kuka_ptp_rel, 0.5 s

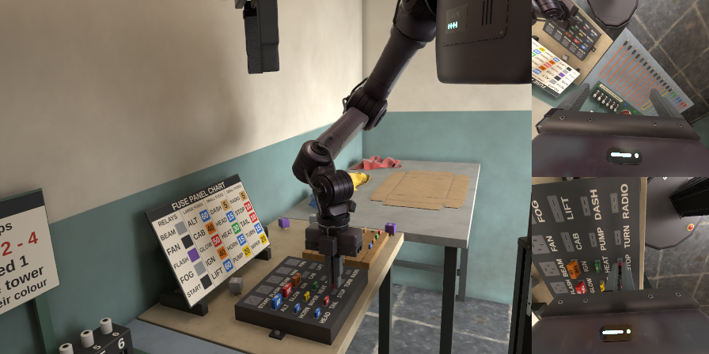R joints 17 34 -56 92 -65 -53 63, 329 -137 63, 0 0 -100, -80 61 0, 4. L joints 132 23 -121 95 -75 37 156, 499 116 515, 0 0 -100, 0 100 0, 110. Torso joints 928. Base. Camera 578 645 498, -14 -96 -24, -99 16 -5

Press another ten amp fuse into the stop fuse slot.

R: PTP_REL {A1 -0.24, A2 0.10, A3 -1.00, A4 -1.36, A5 3.04, A6 0.58, A7 -2.40}
R: GRIP(0.0)
L: PTP_REL {A1 -0.03, A2 -0.05, A3 -0.03, A4 -0.08, A5 0.00, A6 0.02, A7 -0.04}
